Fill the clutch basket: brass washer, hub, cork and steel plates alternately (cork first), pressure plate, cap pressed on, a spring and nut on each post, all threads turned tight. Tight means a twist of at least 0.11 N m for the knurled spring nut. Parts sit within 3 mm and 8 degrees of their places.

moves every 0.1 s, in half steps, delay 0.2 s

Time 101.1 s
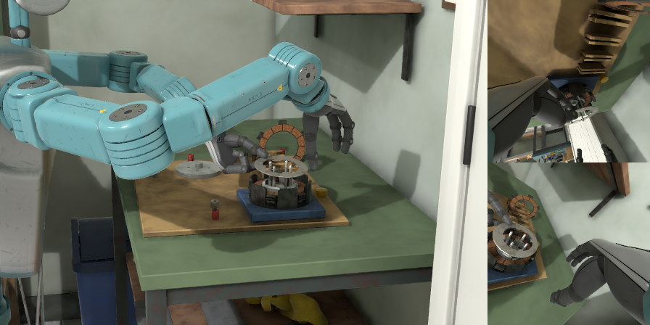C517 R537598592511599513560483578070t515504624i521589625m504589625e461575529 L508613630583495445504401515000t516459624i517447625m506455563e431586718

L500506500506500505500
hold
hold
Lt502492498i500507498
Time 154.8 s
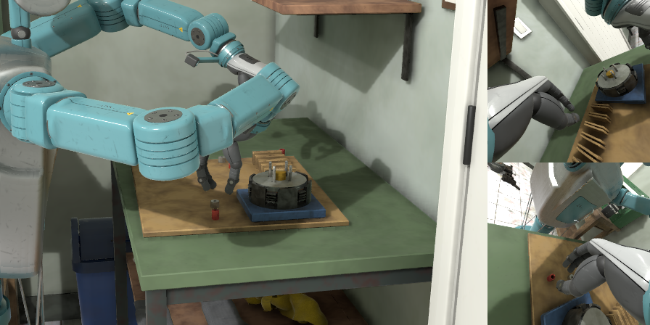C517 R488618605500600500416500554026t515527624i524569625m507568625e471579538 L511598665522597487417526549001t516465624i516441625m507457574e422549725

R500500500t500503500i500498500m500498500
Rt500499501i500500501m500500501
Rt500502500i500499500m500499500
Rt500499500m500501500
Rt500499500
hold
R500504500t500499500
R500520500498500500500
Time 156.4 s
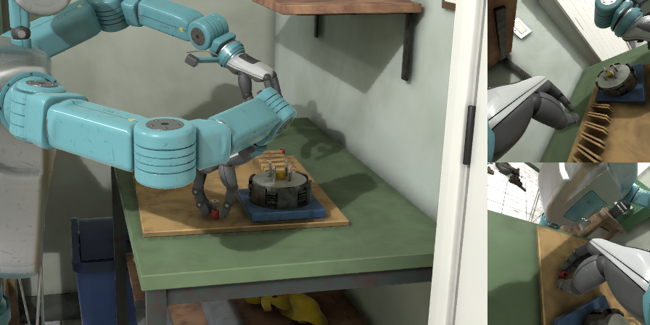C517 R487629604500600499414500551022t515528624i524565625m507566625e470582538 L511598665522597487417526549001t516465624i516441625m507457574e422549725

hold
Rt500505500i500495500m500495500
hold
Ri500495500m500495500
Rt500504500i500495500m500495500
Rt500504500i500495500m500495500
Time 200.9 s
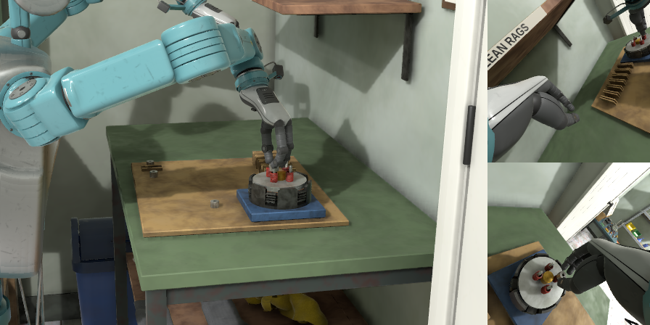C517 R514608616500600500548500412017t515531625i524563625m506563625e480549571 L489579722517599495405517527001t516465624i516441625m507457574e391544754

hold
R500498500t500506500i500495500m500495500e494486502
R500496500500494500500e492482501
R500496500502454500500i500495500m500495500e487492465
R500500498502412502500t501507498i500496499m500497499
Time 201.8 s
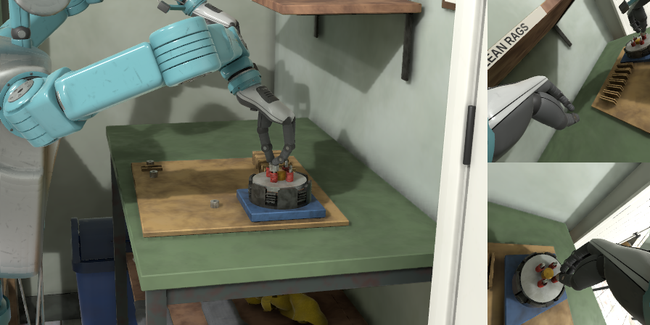C517 R514607616500600500586500449003t516539624i524556625m506557625e476549558 L489579722517599495405517527001t516465624i516441625m507457574e391544754

R502502498500392500500
R502500498502394502500
R502500498502400502500e475532462
R502500498502404500500
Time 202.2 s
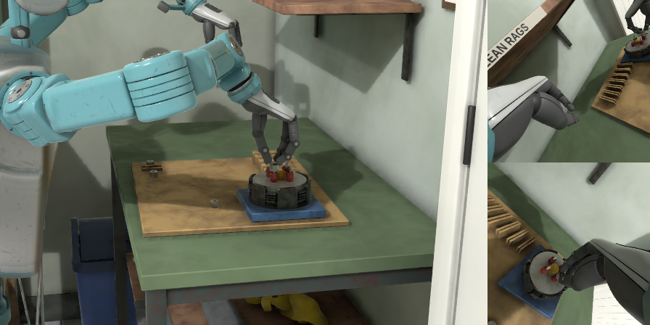C517 R514607616500600499596500529005t515537624i524556626m507557625e468559539 L489579722517599495405517527001t516465624i516441625m507457574e391544754

R502500498500406500500
R502500498500408500500
R502500500500406500500e530514526
R502500500500398500500
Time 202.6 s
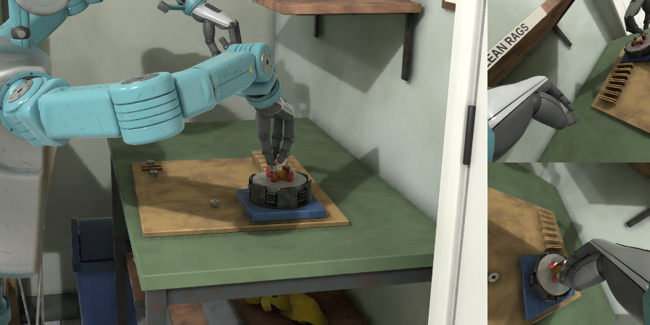C517 R514607616499600500553501585005t515537624i524556626m507557625e465565534 L489579722517599495405517527001t516465624i516441625m507457574e391544754

R502502500500390500500
R500500502502388500500
R500500502502388500500e552488594
R500500502500388498500
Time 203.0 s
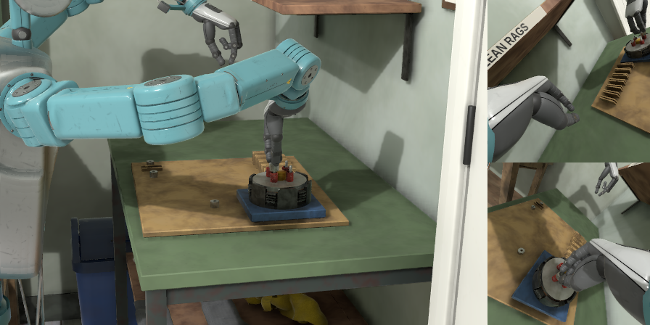C517 R515607615499600499491501600005t515537624i524556626m507557625e473567543 L489579722517599495405517527001t516465624i516441625m507457574e391544754

R500500502498392498500e539488605
R500502502498408500500
R500500502498422500500e516490575
R500500500498432498500e505472562
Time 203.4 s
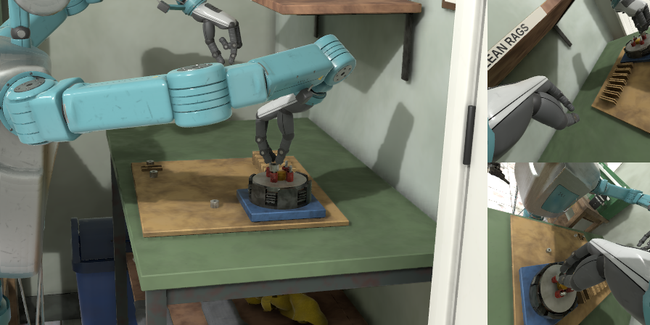C517 R515606616500600501415499553005t515537624i524556626m507557625e483565563 L489579722517599496405517527001t516465624i516441625m507457574e391544754

R500508500498456498500
R502518500e499492514
R502516498500534498500e496500470
R500510498500582498500m500499500
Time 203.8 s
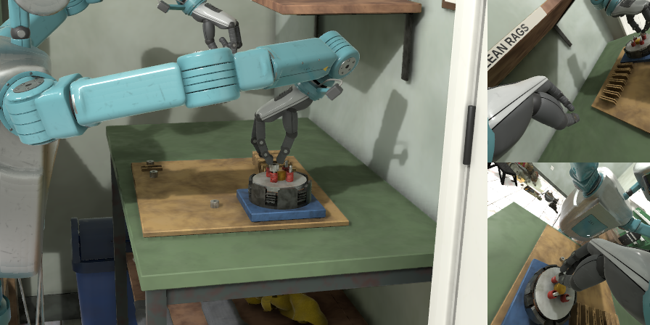C517 R515607616500600500400500508005t515537624i524556626m507557625e485562576 L489579722517599495405517527001t516465624i516441625m507457574e391544754

R502510496500606500500
R502510498500614502500
R500508498500614502500e457504391
R500508498500614500500t501501500m500498499e447502398
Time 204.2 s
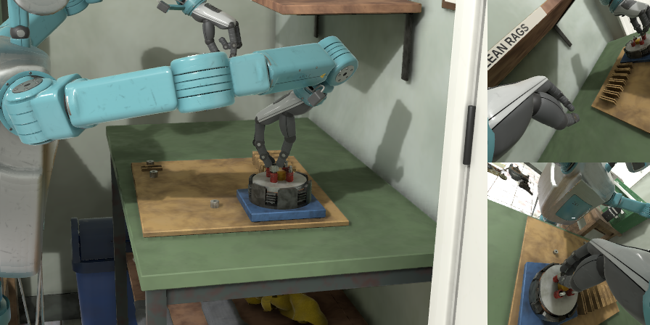C517 R515608616501600500415501552007t514536624i524557626m507558626e482562564 L489579722517599495405517527001t516465624i516441625m507457574e391544754

R500508498500612500500e442504409
R500508498502610500500t501502500e447506424
R500510498502604502500e453506440
R498508500502596502500t502503500e464506457
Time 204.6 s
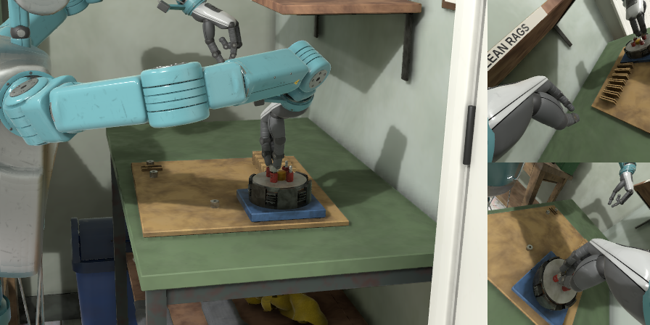C517 R514608616501600499480501598007t514536625i524557626m507558626e472562544 L489579722517598495405517527001t516465624i516441625m507457574e391544754

R498508500502592500500m500497499e478514472
R498508500502592500500t502503499i500500499e491514487
R498508500502592500500e504514500
R498508500500596500500t502504499e516492519
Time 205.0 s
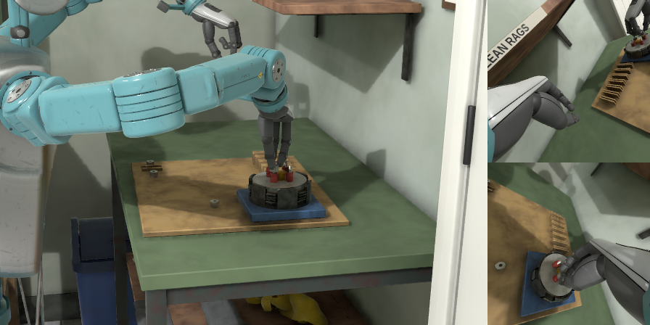C517 R514608616500600499550501587007t514536625i524557626m507558625e465563534 L489579722517598495405517527001t516465624i516441625m507457574e391544754

R498508500500602500500m499496499
R500508502502608500500
R500508502502612500500i500499500e543454583
R500508502500614500500e544454597
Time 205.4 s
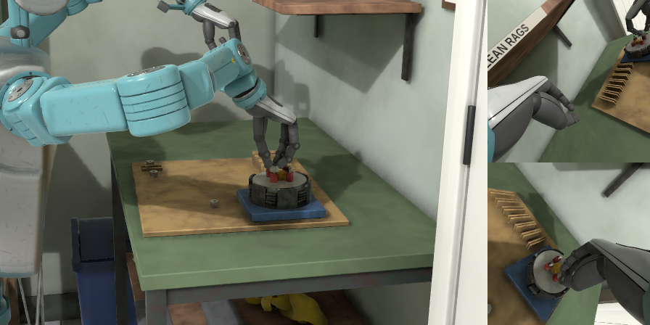C517 R514608616500600499594500533007t515536625i524557625m507558626e468561538 L489579722517599495405517527001t516465624i516441625m507457574e391544754

R500508502500614500500i499499501e537454605
R500508502500612500500e531466602
R500508502498612500500t502505499e526480600
R500508502498584500500m501497499
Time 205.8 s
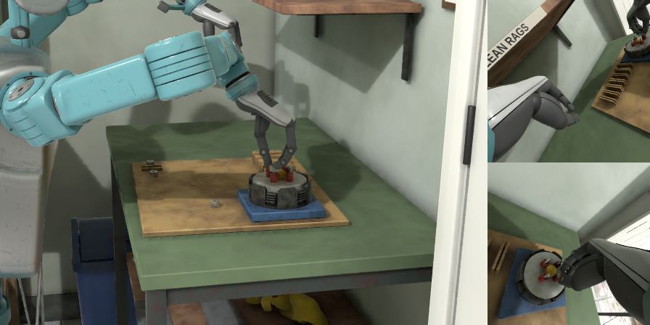C517 R514608616499600500593501463007t515536625i524557625m506557626e476551557 L489579722517599495405517527001t516465624i516441625m507457574e391544754

R500508502500540498500
R500508500t501505498i500498499
R500508500500502500500m500496498
hold
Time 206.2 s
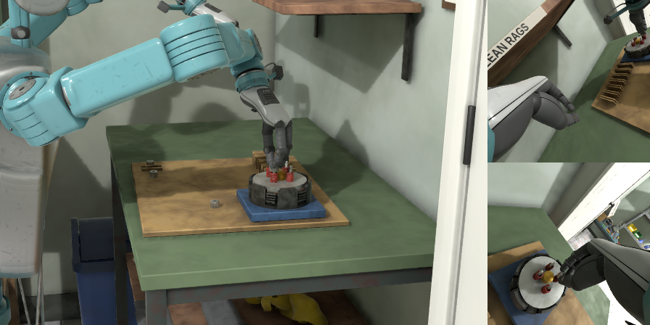C517 R514608616500600500548500412006t515536625i524558626m507557626e480549571 L489579722517599495405517527001t516465624i516441625m507457574e391544754

hold
R500502500
R500492500e494486502
R500490500502472500500t501505499i499498499
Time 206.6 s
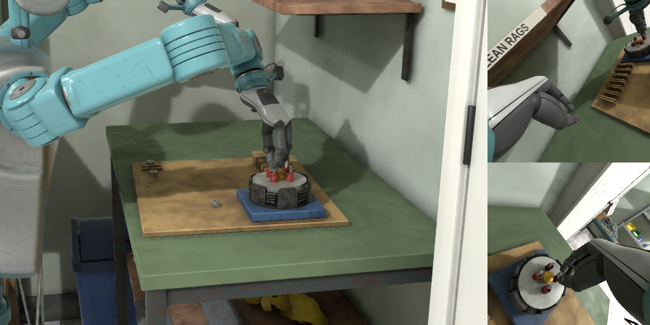C517 R514608616500600499548499412006t515536624i524557626m507557626e480549571 L489579722517599495405517527001t516465624i516441625m507457574e391544754

R500492500502426500500
R500498500502398500500t499498501i500501500e477512414
R500500500500390500500t499496501m500501500
R498500500500390500500m500503501
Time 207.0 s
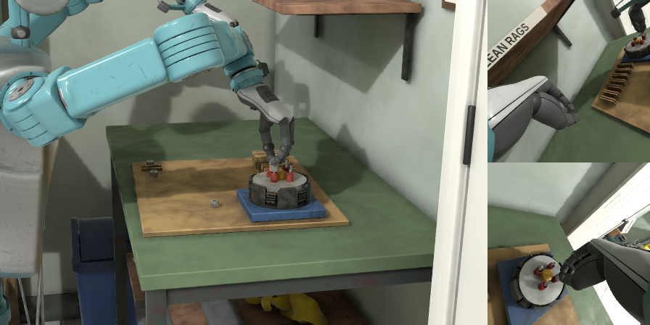C517 R514607616500600500575500434000t516541623i523555625m507554624e478547565 L489579722517599495405517527001t516465624i516441625m507457574e391544754

R498500498502390500500e459548399
R500500496502390500500
R500500498500392500500
R502502498500396500500
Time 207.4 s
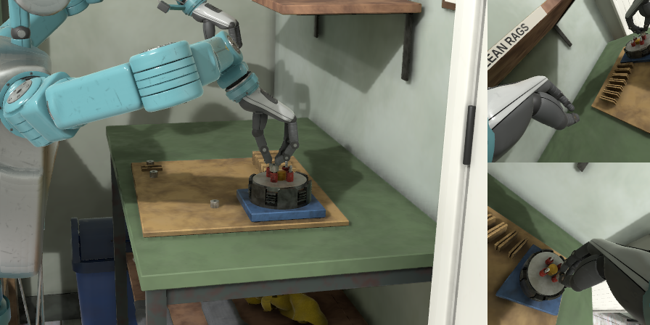C517 R514607616500600500599500510004t515537624i524557625m507556625e471555545 L489579722517599495405517527001t516465624i516441625m507457574e391544754

R504500498500402500500
R502500498502406500500e495516492
R502500500500408500500
R502500500500406500500e526512522
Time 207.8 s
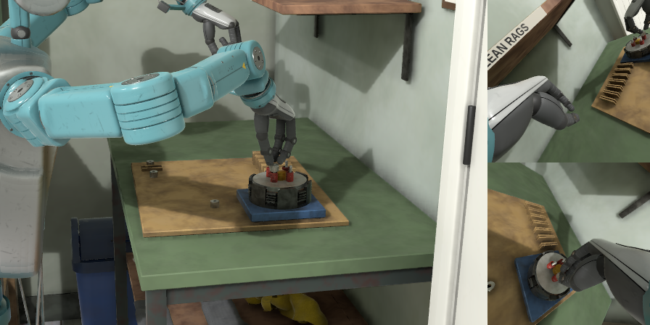C517 R514607616500600500565500576005t515537624i524557625m507557625e465564534 L489579722517599495405517527001t516465624i516441625m507457574e391544754

R502500500500400500500
R502502500500394500500
R500500502500388500500
R500500502500388500500e554490590
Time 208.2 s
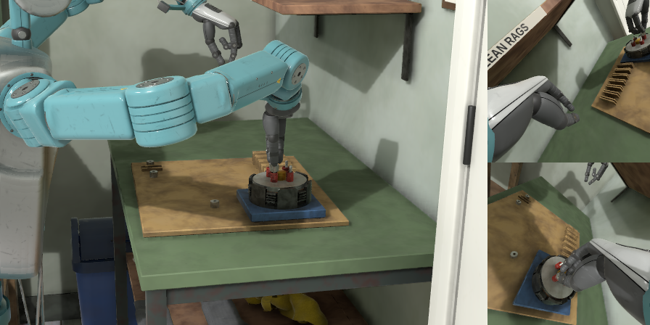C517 R515607615500600500499500600005t515537624i524557625m507557625e469567538 L489579722517599495405517527001t516465624i516441625m507457574e391544754

R500500502500388500500
R500500502500388500500
R500502502498400500500e532490600
R500502500498418498500
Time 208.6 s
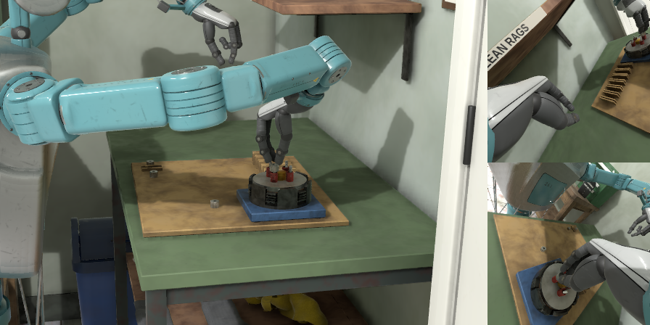C517 R515606616500600501426499567005t515537624i524557625m507557625e480565556 L489579722517599496405517527001t516465624i516441625m507457574e391544754

R500500500498428498500e507476566
R502506500498446498500e502472550
R502512500498472498500
R500516498500518500500
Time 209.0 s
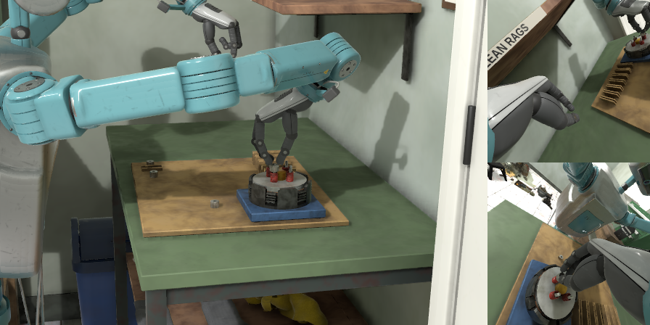C517 R515607616499600500401499513005t515537624i524557625m507557625e485563573 L489579722517599496405517527001t516465624i516441625m507457574e391544754

R502516498500568500500m500501501
R504514498498602500500m500502502
R504512496498614500500m500503502e469502394
R502512496498614500500t500504499i500499500m500501501e457502389
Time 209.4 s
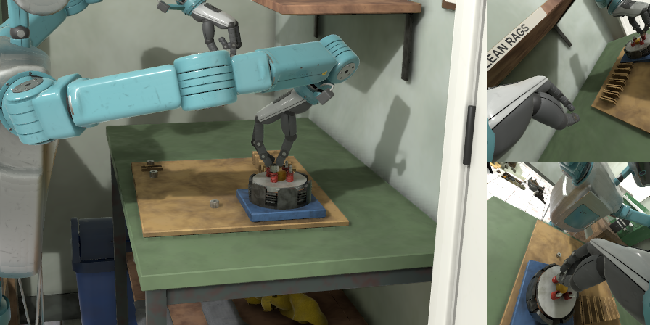C517 R514608616500600501407500537004t515537624i524557625m506555623e484562571 L489579722517598495405517527001t516465624i516441625m507457574e391544754

R502514496500614500500t501508497i499497499m500499500e451506392
R502512496500614502500t501511496i499496498m500498500e444508404
R500512496500612502500t501507498i500497499m500499501e447508420
R498512498500606502500e450508434
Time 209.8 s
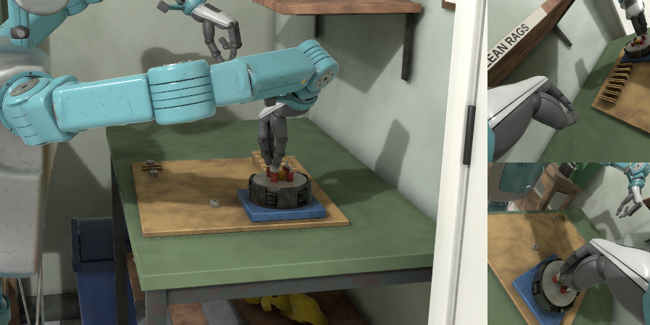C517 R515608616501600500465501594000t516540623i523555625m506555623e476562549 L489579722517598495405517527001t516465624i516441625m507457574e391544754

R498512498502598500500t501507498i500498500m500499501e460506451
R498512498502592500500t501508497m500499500e473514466
R498512500502590502500i499498499e486518479
R498512500502592502500t501506498i499499499e500512496
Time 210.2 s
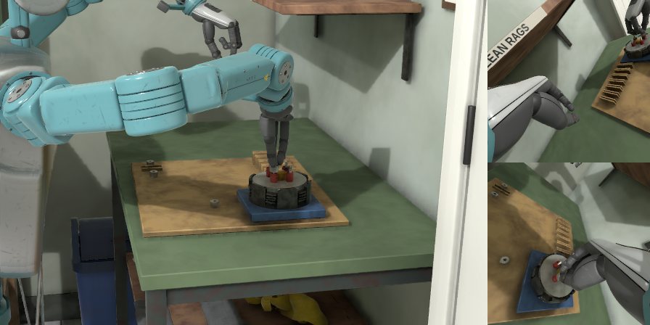C517 R514608616501600499538500592000t515540623i523554624m506554623e466562536 L489579722517598495405517527001t516465624i516441625m507457574e391544754

R498512500500596502500t501504499i499500500m500500501e513500513
R498512500500602502500m500501501e525482532
R500512502500606500500i500499500e535462555
R500512502500610500500t502503499e542456575
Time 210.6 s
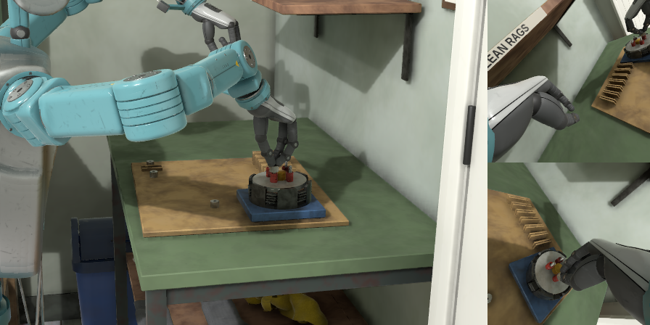C517 R514608616500600500588500547000t514542623i523554624m506554623e466564535 L489579722517599495405517527001t516465624i516441625m507457574e391544754

R500512502500612500500t502502499i501500500e544454591
R500512502500614500500m500502501e539452601
R500510502500614500500i500501500e533462606
R500510502500614500500t502503499i499500500m500501501e528480598
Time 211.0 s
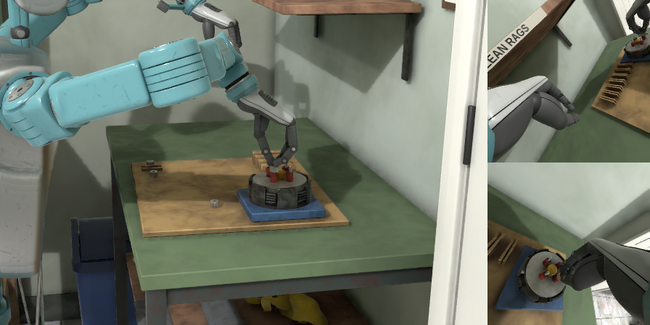C517 R514608616500600500595500469000t514541623i523554624m506554623e474554550 L489579722517599496405517527001t516465624i516441625m507457574e391544754

R500510502500596498500t502505499i499499500m500500501
R500510502500552498500t502507498i499498500m500499501
R500510500500518500500i500497499m500499500
Rt502506498i500498499
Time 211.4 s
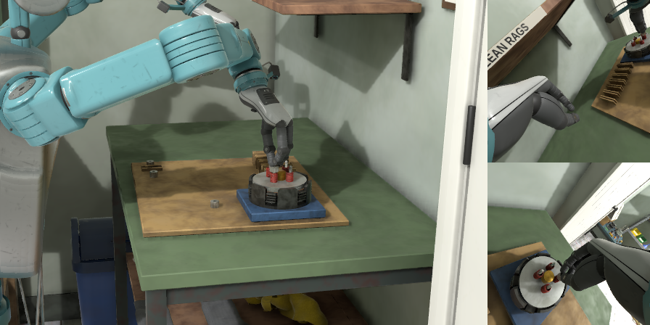C517 R514608616500600500550500414000t514542623i523555624m506554623e479549569 L489579722517599495405517527001t516465624i516441625m507457574e391544754

Rt502504499i500499500m500500501
R500508500t501502499i500501500m500501501
R500500500t501501500e496492500
R500494500502482500500t501500500m500502501e491486489
R500494500502440500500
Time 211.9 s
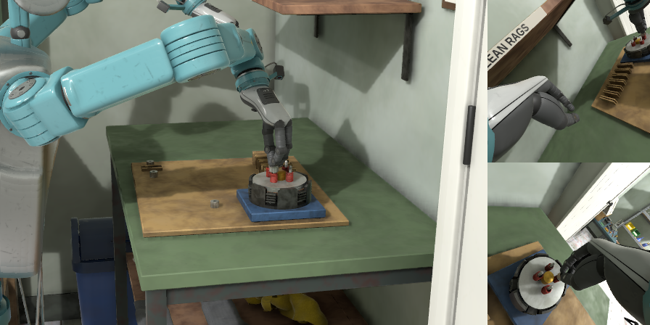C517 R514608616500600499547499412000t514542623i523554624m506554623e480549571 L489579722517599495405517527001t516465624i516441625m507457574e391544754

R498496498502404500500t500495502i501502502m500502502
R498500498502392500500i501502501e472520404
R500500500500390500500t500496501
R500500500500388500500
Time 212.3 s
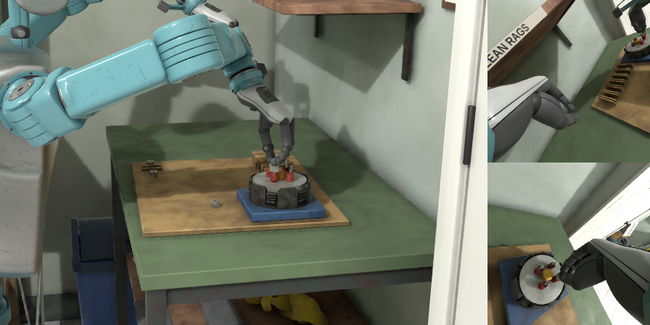C517 R514607616500600500578500437000t515541623i524556625m506556624e477548562 L489579722517598495405517527001t516465624i516441625m507457574e391544754

R500500498502388500500e458552409
R500502498502392500500
R500500498500396500500
R502500498500400500500
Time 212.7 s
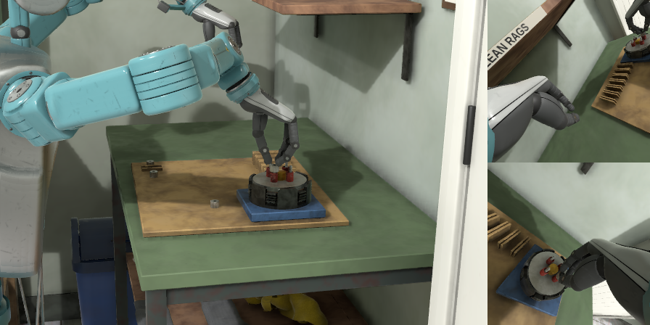C517 R514607616500600500599500515005t515537624i524557625m506557625e469557541 L489579722517599495405517527001t516465624i516441625m507457574e391544754

R502500498502404500500
R502500500500406500500
R504500500500408500500
R502500500500404500500
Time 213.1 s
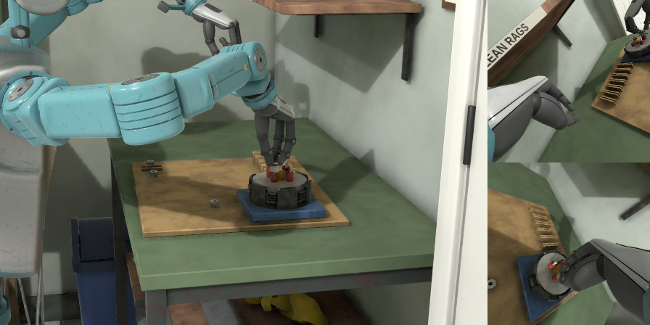C517 R514607616500600500562500578005t515537624i524557625m506557625e464565533 L489579722517599495405517527001t516465624i516441625m507457574e391544754

R500502500500396500500
R500502500500390500500
R502500502500388500500
R502500502500386500500
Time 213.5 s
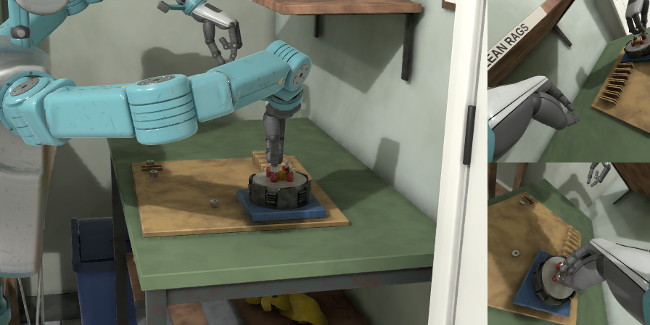C517 R514607615500600500496500600005t515537624i524557625m506557625e471566540 L489579722517599495405517527001t516465624i516441625m507457574e391544754

R500500502500386500500e547496606
R498500502500396500500e534488599
R500500502498412498500
R500500500498424498500e514488569
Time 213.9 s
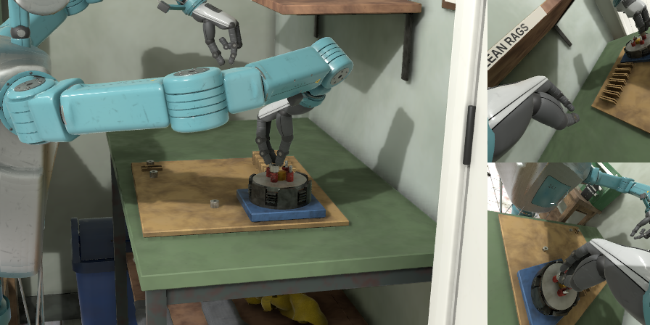C517 R515607616500600501423499563005t515537624i524557625m506557625e482566560 L489579722517599496405517527001t516465624i516441625m507457574e391544754

R500504500498438498500e505472556
R500512500498466498500
R500518498498504500500
R502518498498554500500
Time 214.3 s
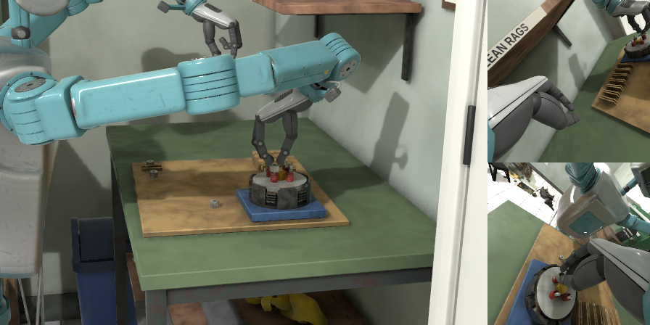C517 R515607616499600501401499516005t515537624i524557625m506557625e485562575 L489579722517599496405517527001t516465624i516441625m507457574e391544754

R504516498498594498500
R504516496500610500500m501503502e471506394
R504516496500614500500m501504503e463502393
R504514496498616502500e453504394
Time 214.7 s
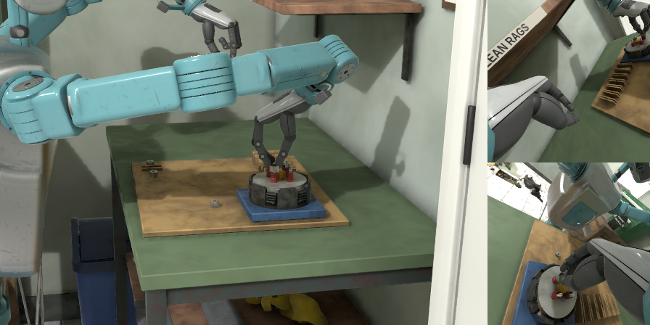C517 R514608616501600500409500541004t515537624i524557625m506555623e483563567 L489579722517598495405517527001t516465624i516441625m507457574e391544754

R501514494500614502500e447510400
R499516494500612502500m500504503e445510414
R500516496500608502500m500505504e448506430
R498514498500600502500
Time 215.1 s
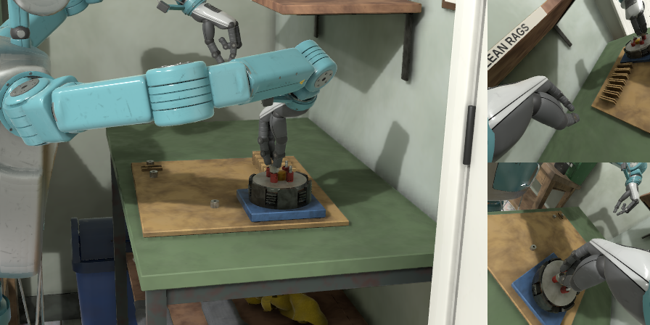C517 R515608616501600500469500595004t515537624i524557625m507555624e474563546 L489579722517598495405517527001t516465624i516441625m507457574e391544754

R498514498500594502500
R496516498500592502500t501500501m500506505e482514475
R496516498502590502500m500507505e495516490
R496516498500592502500e508508505
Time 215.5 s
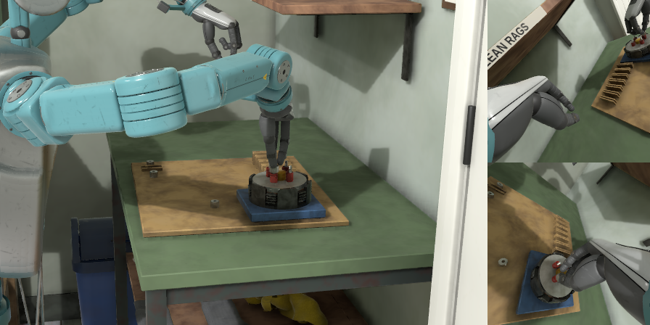C517 R515608616501600499541500591004t515537624i524557625m506555624e465563535 L489579722517599495405517527001t516465624i516441625m507457574e391544754

R496516500500600502500t501500500m501508505
R496518502500606502500
R498518502502610502500
R498518500502590502500t500500499m501508504e536468565
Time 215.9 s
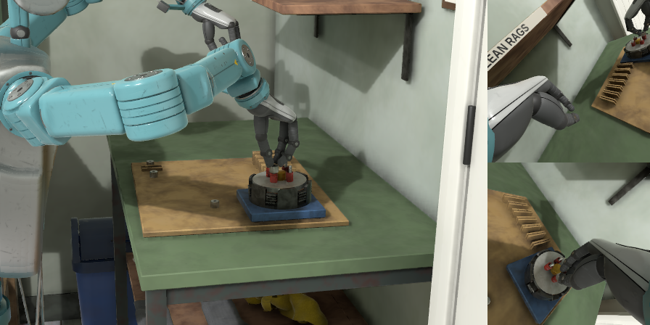C517 R514608616501600499590499544004t515537625i524557625m506555625e467563536 L489579722517599495405517527001t516465624i516441625m507457574e391544754

R496518500500548502500e519480541
hold
Rm501508504
R498518500
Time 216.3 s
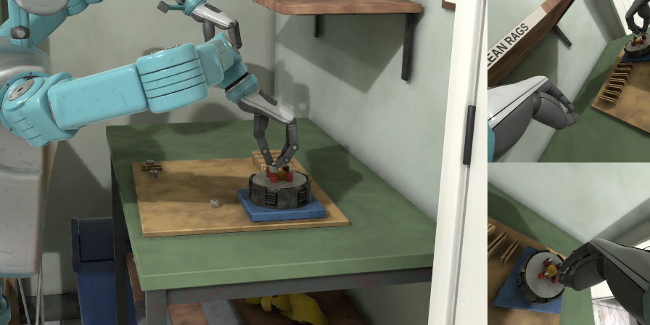C517 R514607616501600500599499485005t516537624i524557625m507556625e473556548 L489579722517599495405517527001t516465624i516441625m507457574e391544754

R502502500500500500500
Rm500508504
hold
Rm499497498
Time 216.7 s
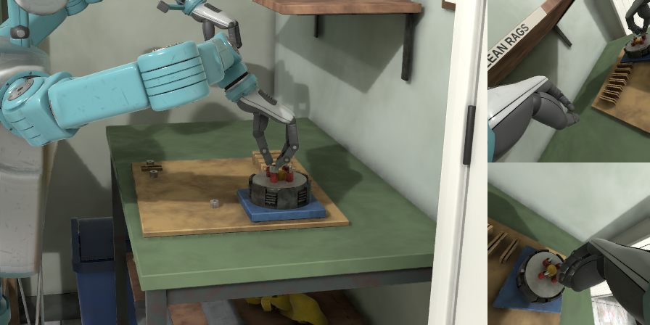C517 R514607616501600499599498485006t516537624i524557625m507558626e473555548 L489579722517599495405517527001t516465624i516441625m507457574e391544754

Rm500494497
R500500502t499500501m500494497
R498496502502500502500
R496494502502486504500
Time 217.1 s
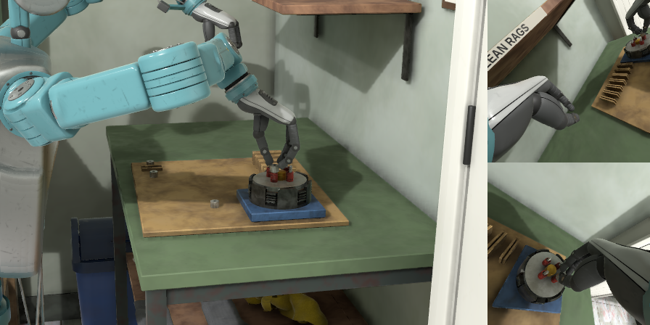C517 R515608616501600499599499484007t516537624i524557625m506560627e473556548 L489579722517599495405517527001t516465624i516441625m507457574e391544754

R496498500502446504500
R498500498502410502500
R502500498502398500500e463542437
R502500498502396498500
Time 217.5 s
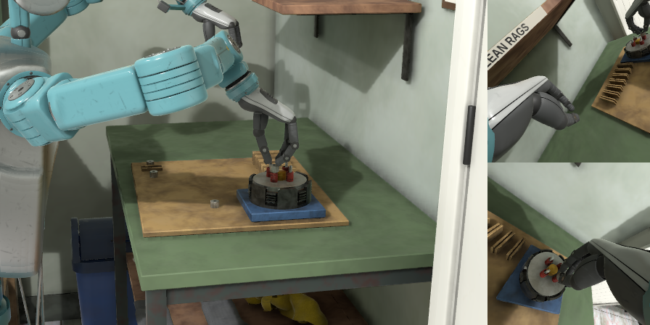C517 R514607616499600500600501502006t515537625i524557625m507558626e471558544 L489579722517599495405517527001t516465624i516441625m507457574e391544754

R502500500502400498500
R502500498500404500500
R502500498500406500500
R502500500500406500500
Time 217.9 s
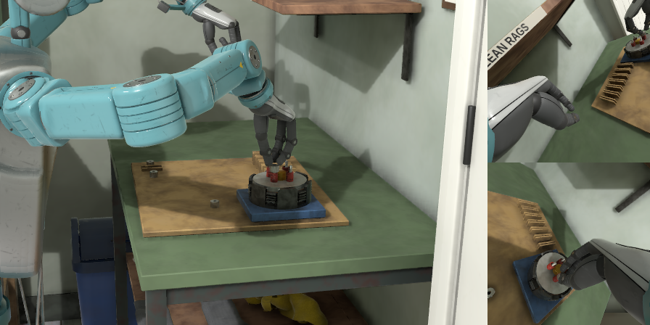C517 R514607616499600500577501563005t515537625i524557625m507557625e465566534 L489579722517599495405517527001t516465624i516441625m507457574e391544754

R502500500500402500500
R500500502500396500500
R500500502502392500500
R500500502502390500500
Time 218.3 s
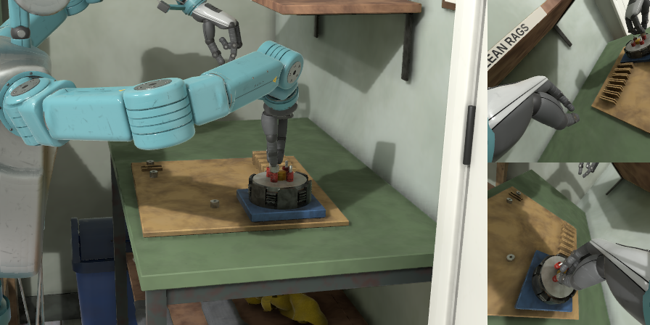C517 R514607616499600499509501600005t515537625i524557625m507557625e469567538 L489579722517599495405517527001t516465624i516441625m507457574e391544754

R502502502500390498500e548492596
R502502502500390498500
R500500502498400500500e530486598
R500500502498416500500
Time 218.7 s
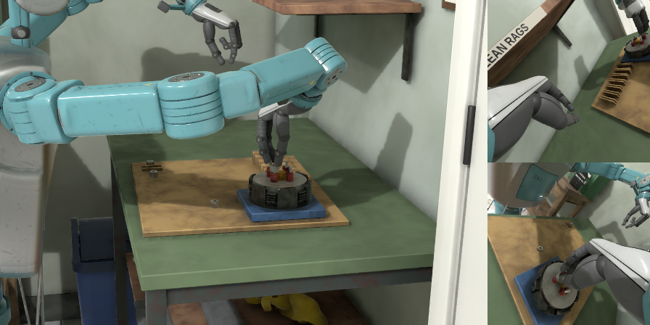C517 R515607616500600500434500576005t515537625i524557625m507557625e480567556 L489579722517599496405517527001t516465624i516441625m507457574e391544754

R500500500498426498500e509478565
R500504500498442498500e502468552
R500512500498470498500
R502518498500512498500
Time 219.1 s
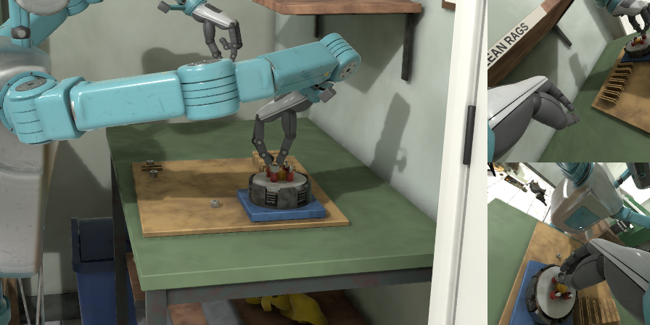C517 R515607616499600500402499519005t515537625i524557625m507557625e485564573 L489579722516599495405517527001t516465624i516441625m507457574e391544754

R502514496500564498500e491502445
R500512496500600500500t500499500e485508413
R500510498500612502500i499499500e471508396
R500508498500614502500t502501499m500499500e461504393
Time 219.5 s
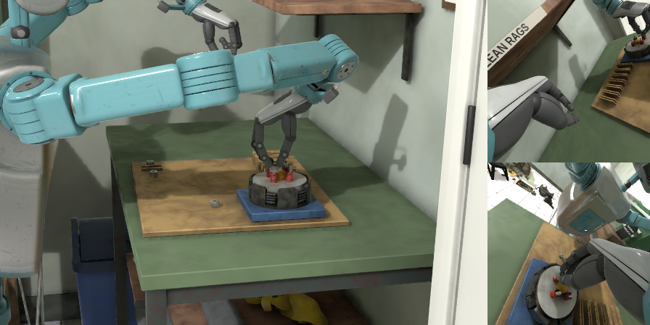C517 R515608616501600500404501526005t514537625i524557625m507557625e484562572 L489579722517599495405517527001t516465624i516441625m507457574e391544754

R500508498500614502500t503502499e451506394
R500508498500614502500e450510402
R500508498500612500500e445508416
R498508498502606500500t503503499e448504432
